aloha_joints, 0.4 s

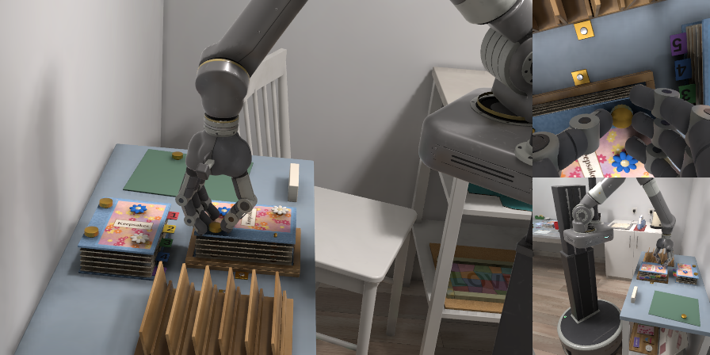R joints -50 41 -5 107 -4 38 12, 423 379 94, 0 0 -100, 94 33 0, 19, tips 0 -21 176, 30 17 177, 0 21 178, -30 16 177. Torso joints 831. Base. Camera -428 1441 866, 51 -73 -45, -79 -60 7
[-0.879, 0.718, -0.089, 1.865, -0.062, 0.660, 0.217, 0.12, 0.000, -0.021, 0.176, 0.030, 0.017, 0.177, 0.000, 0.021, 0.178, -0.030, 0.016, 0.177, 0.831, 0.000, 0.000, 0.000]

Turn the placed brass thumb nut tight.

[-1.066, 0.746, -0.317, 1.863, 0.205, 0.690, 0.928, 0.02, 0.000, -0.016, 0.174, 0.030, 0.016, 0.177, 0.000, 0.016, 0.176, -0.030, 0.016, 0.177, 0.830, 0.000, 0.000, 0.000]
